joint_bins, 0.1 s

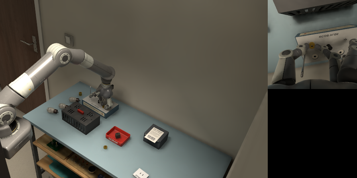R joints 20 57 -4 74 -6 57 -107, 688 -235 77, 3 6 -100, 44 89 7, 16, tips 0 -22 175, 30 119 161, 0 17 177, -30 121 160. Torso joints 874. Base. Camera -629 -861 1272, 77 25 -58, 37 -93 9

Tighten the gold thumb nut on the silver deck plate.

128 129 127 127 129 130 131 2 128 128 128 128 126 130 128 128 128 128 127 129 128 128 128 128
